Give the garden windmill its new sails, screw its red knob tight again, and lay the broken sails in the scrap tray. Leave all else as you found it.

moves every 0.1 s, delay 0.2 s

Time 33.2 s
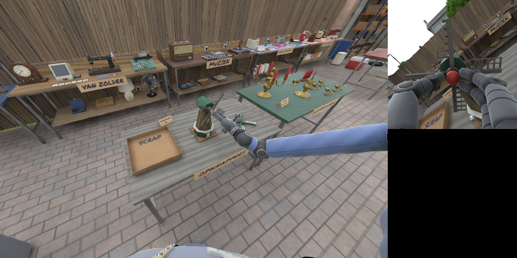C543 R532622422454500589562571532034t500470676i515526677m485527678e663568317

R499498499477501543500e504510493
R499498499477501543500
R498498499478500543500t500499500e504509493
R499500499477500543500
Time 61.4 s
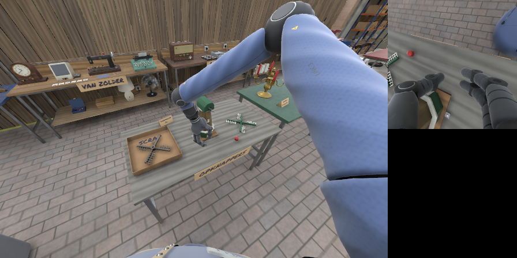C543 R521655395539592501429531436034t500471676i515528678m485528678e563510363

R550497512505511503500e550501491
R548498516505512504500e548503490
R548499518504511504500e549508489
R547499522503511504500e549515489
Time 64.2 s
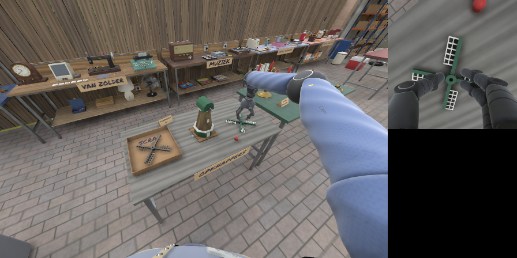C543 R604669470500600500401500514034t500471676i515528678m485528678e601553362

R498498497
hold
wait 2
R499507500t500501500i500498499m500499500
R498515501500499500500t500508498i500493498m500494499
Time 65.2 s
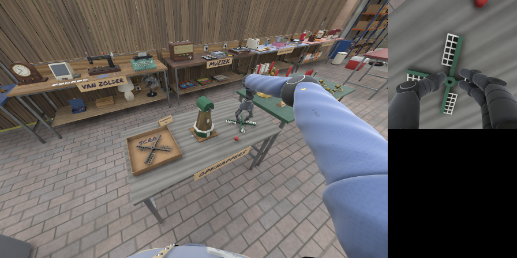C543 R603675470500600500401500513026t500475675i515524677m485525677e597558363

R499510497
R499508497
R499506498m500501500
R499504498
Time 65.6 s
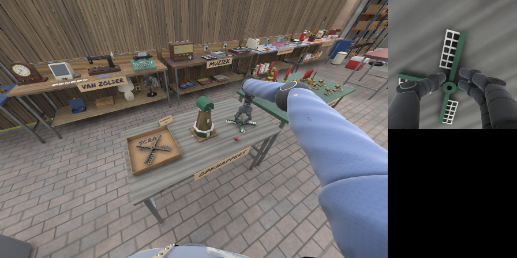C543 R603683471500600500401500513029t500474676i515525678m485525678e594563364

R499501497
hold
hold
hold
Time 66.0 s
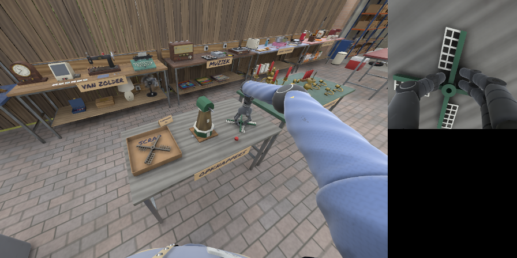C543 R603685471500600500401500513030t500473676i515525678m485526678e593566364

hold
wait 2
R499498496
hold
hold
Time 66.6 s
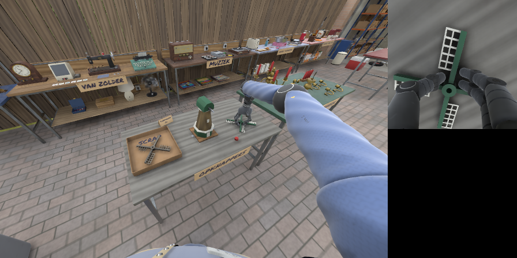C543 R603685471500600500401500513030t500473676i515525678m485526678e593566364

hold
Rt500504500i500495500m500495500
hold
Rt500504500i500495500m500495500
Rt500504500i500495500m500494500
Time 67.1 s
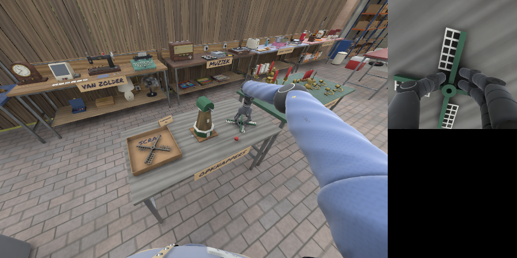C543 R603685471500600500401500513026t500475676i515523678m485523678e594565364

Rt500504500i500495500m500495500
Rt500504500i500495500m500494500
Rt500504500i500494500m500494500
Rt500504500i500494500m500494500
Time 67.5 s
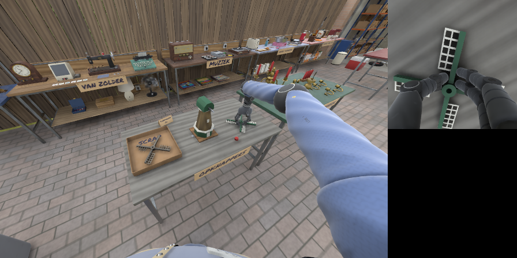C543 R603685471500600500401500513015t500480676i515517678m485517678e594565364

Rt500504498i500496498m500496498
Rt500514494i500490495m500489495
Rt500524488i500483491m500483491
Rt500526487i500481491m500481491
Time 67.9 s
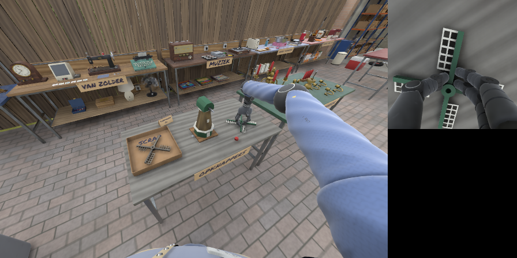C543 R603685471500600500401500513009t500482676i515514678m485514678e594565364

Ri500480491m500481491
hold
hold
R500493497
R500488497
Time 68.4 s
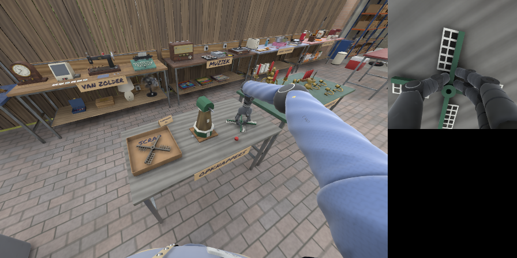C543 R603685470500600500401500513007t500483675i515514678m485513677e594565364

R500484497
R499482496
R499478497
R499476498
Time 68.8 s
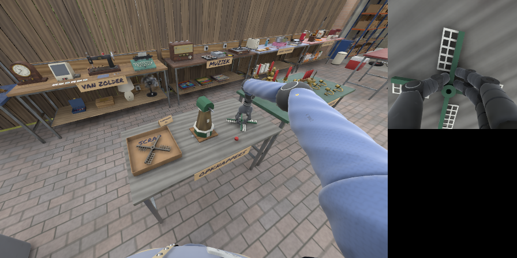C543 R603681470500600500401500513007t500483675i515514678m485513677e595562363

R499478497
R500482497
R500489498
R499496497
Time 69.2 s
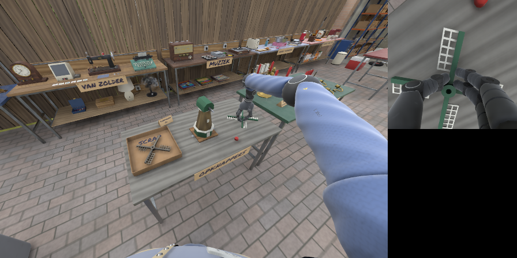C543 R603672470500600500401500513007t500483675i515514678m485513677e599556363

hold
hold
R499494497502501502500
R498488496505501505500
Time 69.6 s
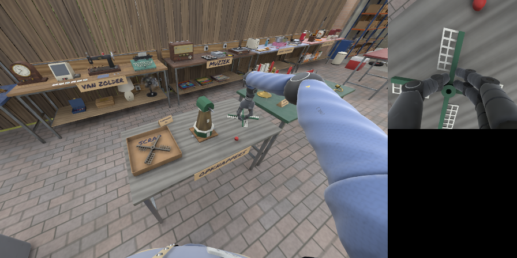C543 R603670470500600500401500513007t500483675i515514678m485513677e599554363

R497485494508502508500
R494486493510502511500e555493474
R491489492511503513500
R488491491512503514500
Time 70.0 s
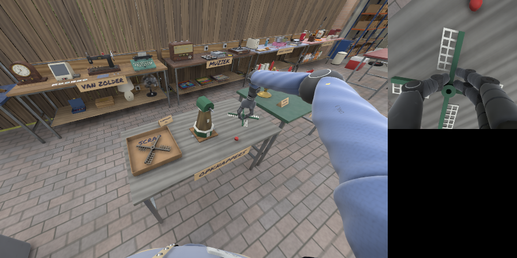C543 R603667469494600507401493514007t500483675i515514678m485513677e613550357

R486492490512504514500
R485492488512504514500
R483491485513504514500
R482490483513505515500
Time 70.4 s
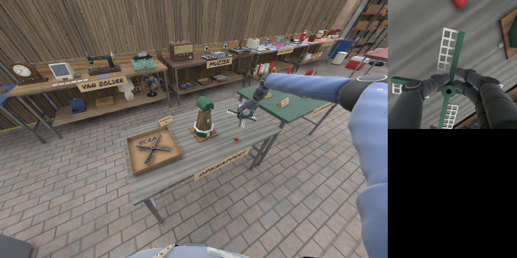C543 R597663467477594524405472516007t500483675i515514678m485513677e638551342

R481489481512505514500
R480488480513505514500e536521459
R478486478513505514500
R477485475513506513500
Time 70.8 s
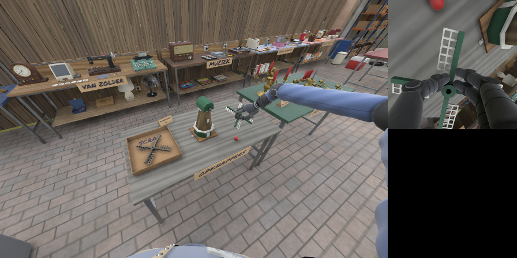C543 R589659461462582542414452516007t500483675i515514678m485513677e657559324

R476483475514506512500
R475483473514505512500
R474481471514505512500
R473480470514505512500e516519468
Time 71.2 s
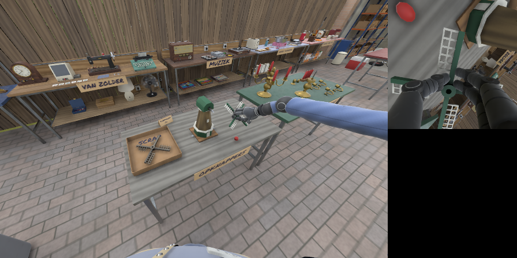C543 R580652452454565561425435512007t500483675i515514678m485513677e670566307

R473480470515505512500e512518473
R472479469515505511500e509518477
R471478468516505510500
R469477468516505510500
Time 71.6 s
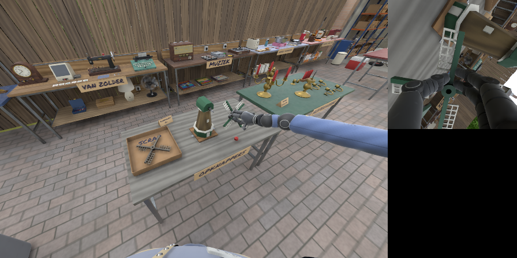C543 R568644440450543575437422503007t500483675i515514678m485513677e677573294

R471479469515504510500
R473480471514503509500
R477483476512503507500e495520500
R481486481510502505500
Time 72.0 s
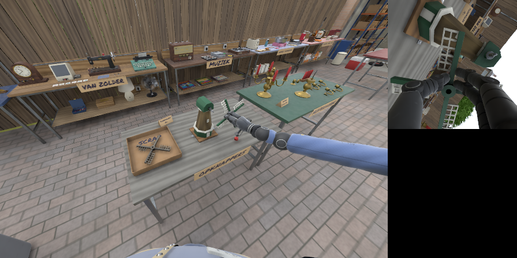C543 R556634427452518586449415489007t500483675i515514678m485513677e679582288

R485489486507501504500
R488492490505501503500
R493494494
R497498497502500500500
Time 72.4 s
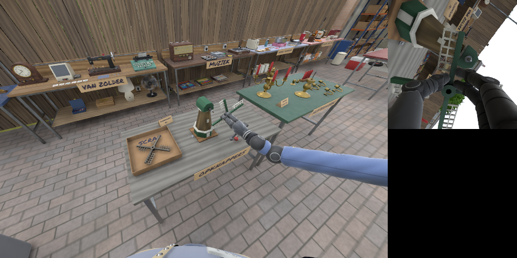C543 R549628419453503588455413479007t500483675i515514678m485513677e677590288

hold
hold
hold
hold
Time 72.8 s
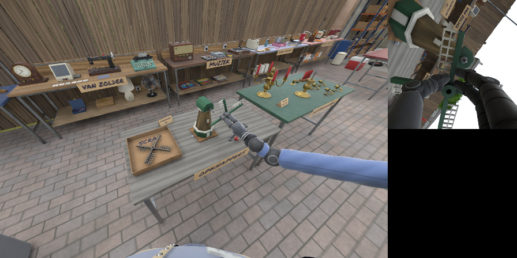C543 R547627417454500589456413477007t500483675i515514678m485513677e676592289

R498498500
R498498501
hold
hold
hold
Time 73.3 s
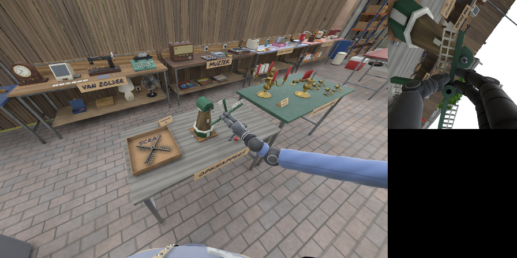C543 R547627418454500589456413477007t500483675i515514678m485513677e676592289

R490498497
R481496494501500500500
R474495492501499501500
R471495491501499501500e490510513
R473496492e489510514
